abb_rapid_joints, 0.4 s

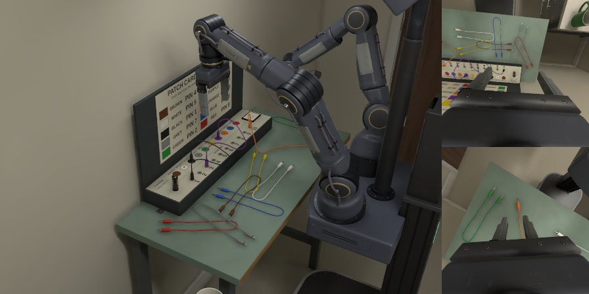R joints -12 24 -19 107 -27 69 -23, 362 -301 156, -31 -20 -93, -56 83 0, 32. L joints 15 17 34 63 -29 111 10, 434 281 434, -7 -1 -100, 1 100 -1, 100. Torso joints 518. Base. Camera -248 1397 1110, 43 -73 -53, -86 -51 0
T_ROB_R: MoveAbsJ [-12.4,24.1,-19.1,107.5,-27.1,68.5,-23.0], vmax, fine, tool0;
T_ROB_R: g_MoveTo 32.3;
T_ROB_L: MoveAbsJ [15.1,16.7,34.1,63.1,-28.7,110.9,10.2], vmax, fine, tool0;
T_ROB_L: g_MoveTo 100.3;
Set_torso [517.6];
Set_base [0.0,0.0,0.0];

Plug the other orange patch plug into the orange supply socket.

T_ROB_R: MoveAbsJ [-12.3,46.8,-21.5,105.4,-32.2,71.7,-15.7], vmax, fine, tool0;
T_ROB_L: MoveAbsJ [15.1,16.6,34.1,63.2,-28.6,110.9,10.2], vmax, fine, tool0;
Set_base [0.1,0.0,0.0];
